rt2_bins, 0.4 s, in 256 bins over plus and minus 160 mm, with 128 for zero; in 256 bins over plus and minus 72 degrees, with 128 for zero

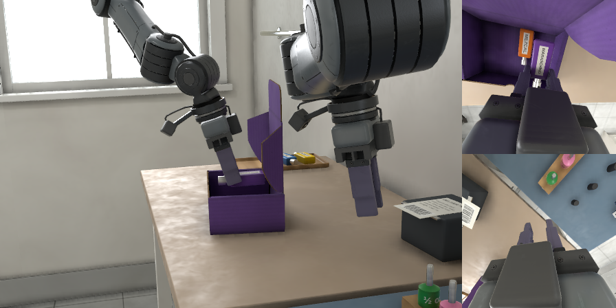R 209 -154 938, 14 -11 -98, -66 -75 -1, 30. L 111 197 906, 28 -7 -96, -24 -97 0, 35. Base. Camera -196 -833 1182, 28 94 -21, 96 -29 -3

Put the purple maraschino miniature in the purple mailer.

0 128 128 128 128 128 128 174 128 128 109 128 128 128 228 128 128 128
